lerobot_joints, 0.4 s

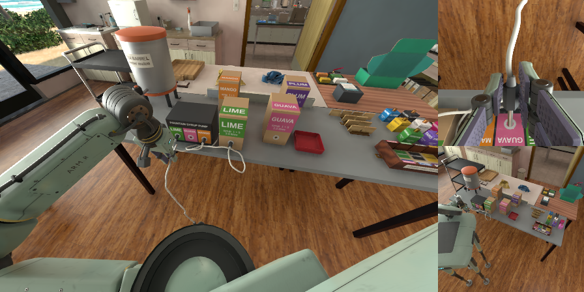R joints -77 92 64 134 -103 -95 -29, 586 33 925, 21 -12 -97, 50 87 0, 16. Torso joints 599. Base. Camera 231 -26 1328, 64 -22 -74, -32 -95 0
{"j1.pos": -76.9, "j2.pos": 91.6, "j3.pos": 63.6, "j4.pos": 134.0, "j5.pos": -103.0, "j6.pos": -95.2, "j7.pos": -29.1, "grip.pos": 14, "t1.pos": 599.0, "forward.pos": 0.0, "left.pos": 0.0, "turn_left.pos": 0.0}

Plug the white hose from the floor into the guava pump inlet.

{"j1.pos": -76.8, "j2.pos": 91.6, "j3.pos": 63.6, "j4.pos": 133.9, "j5.pos": -103.1, "j6.pos": -95.3, "j7.pos": -29.2, "grip.pos": 0, "t1.pos": 599.0, "forward.pos": 0.0, "left.pos": -0.1, "turn_left.pos": 0.0}
